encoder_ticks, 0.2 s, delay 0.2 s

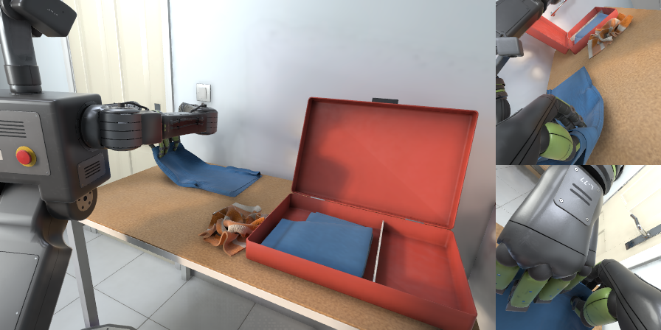R joints 85 28 -88 60 101 -51 -34, 656 -125 113, 11 -4 -99, 53 85 2, 0, tips 17 46 121, 22 62 125, 4 59 124, -12 56 122, -27 58 109. L joints 79 2 -74 45 110 -71 -68, 557 -89 114, 2 -12 -99, 22 97 -11, 0, tips 15 -47 121, 23 -59 125, 4 -58 125, -13 -55 122, -28 -55 109. Torso joints 385. Base. Camera -624 -594 501, 94 9 -33, 10 -99 4
3018,2368,1051,2729,3194,1464,1663,0,17,46,121,22,62,125,4,59,124,-12,56,122,-27,58,109,2950,2071,1204,2563,3295,1237,1279,0,15,-47,121,23,-59,125,4,-58,125,-13,-55,122,-28,-55,109,385,0,0,2048

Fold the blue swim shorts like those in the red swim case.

3079,2468,1060,2834,3253,1418,1670,0,18,64,112,21,46,119,4,54,122,-12,56,122,-27,57,109,3000,2077,1206,2642,3340,1242,1379,0,18,-64,112,21,-43,119,4,-51,122,-12,-54,121,-28,-55,109,384,0,0,2048
